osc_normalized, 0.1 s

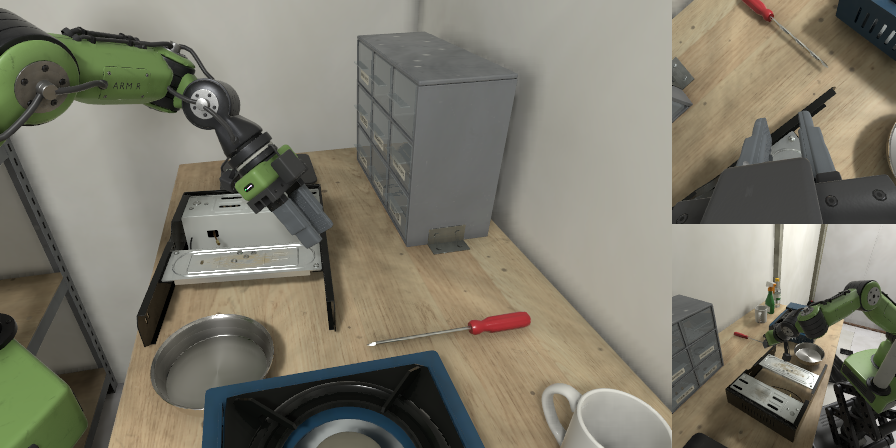R 232 508 984, 63 13 -76, 19 -98 -2, 30. Camera 563 84 1335, -48 69 -54, 83 56 -2

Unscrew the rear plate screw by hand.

[0.001, 0.000, -0.065, 0.000, 0.000, 0.000, 0.37]
